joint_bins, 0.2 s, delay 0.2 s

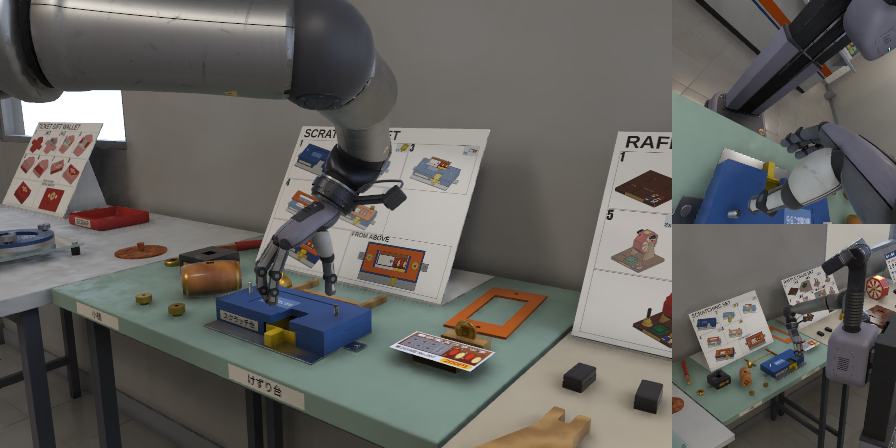R joints 85 69 74 84 -58 -90 -124, 391 -305 79, 0 0 -100, -70 72 0, 67, tips 13 2 106, 17 80 106, 3 82 106, -10 83 102. Torso joints 760. Base. Camera -269 -594 315, 92 34 -20, 34 -94 -2

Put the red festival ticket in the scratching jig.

129 144 126 129 137 149 155 230 128 121 128 128 131 127 128 129 128 128 128 128 128 128 128 128
